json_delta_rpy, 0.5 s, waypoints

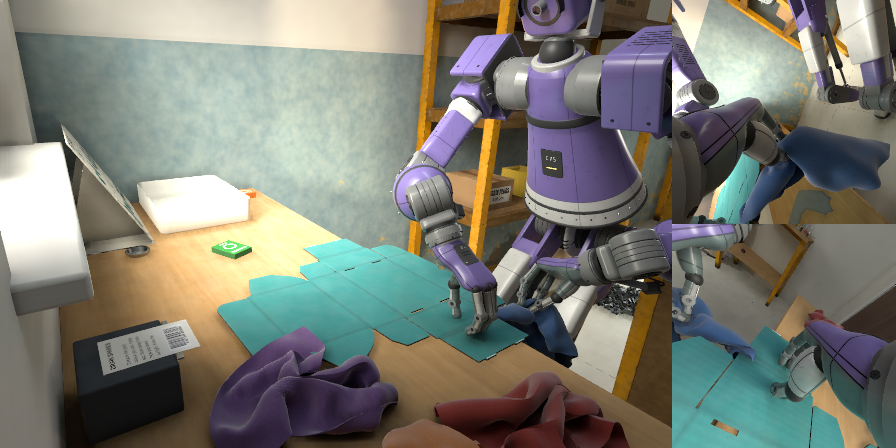R 474 146 757, 1 0 -100, -2 100 0, 30, tips 16 23 124, 21 66 125, 4 69 125, -13 72 122. L 286 155 727, 36 -31 -88, 45 89 -13, 0, tips 9 -39 124, 21 -49 125, 9 -55 129, -13 -47 122. Base. Camera 1036 560 1155, -53 -78 -33, -83 55 2

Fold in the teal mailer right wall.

{"right": {"position": {"x": -0.5, "y": -2.9, "z": -19.3}, "rotation": {"roll": -0.1, "pitch": 0.2, "yaw": -0.1}, "grip": 0.29, "thumb": {"thumb_x": -1.0, "thumb_y": 3.0, "thumb_z": 0.0}, "index": {"index_x": 0.0, "index_y": 2.2, "index_z": 0.9}, "middle": {"middle_x": 0.0, "middle_y": 0.6, "middle_z": 0.0}}, "left": {"position": {"x": 10.2, "y": 0.6, "z": -47.5}, "rotation": {"roll": 0.1, "pitch": 0.2, "yaw": 0.0}, "thumb": {"thumb_x": 9.8, "thumb_y": -33.5, "thumb_z": -15.6}, "index": {"index_x": -2.7, "index_y": 19.2, "index_z": -9.7}, "middle": {"middle_x": -4.7, "middle_y": 17.6, "middle_z": -9.6}}, "base": {"forward": -0.1, "left": 0.0, "turn_left": 0.0}}
